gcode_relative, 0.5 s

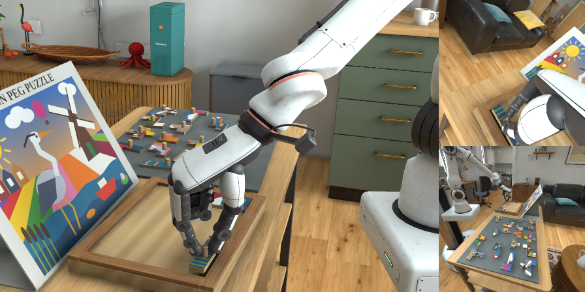R 534 209 827, 1 0 -100, 99 15 1, 0, tips 22 51 177, 23 81 178, 9 62 96, -14 59 85, -30 58 77. Base. Camera 555 983 1301, -5 -93 -37, -100 4 3

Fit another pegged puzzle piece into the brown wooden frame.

G91 G1 X0.2 Y0.6 Z-6.2
